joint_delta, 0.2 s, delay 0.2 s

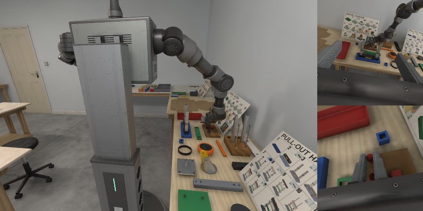R joints 36 53 -122 61 44 -16 -80, 479 -536 814, 82 1 -57, 1 -100 0, 14. L joints 82 47 -119 111 12 25 -113, 469 72 1188, 0 -99 -16, -100 0 0, 110. Torso joints 934. Base. Camera -665 -292 1353, 94 13 -33, 13 -99 -2

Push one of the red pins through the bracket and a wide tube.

R525531495561496487472486 L500500500501500500499500 B500500500
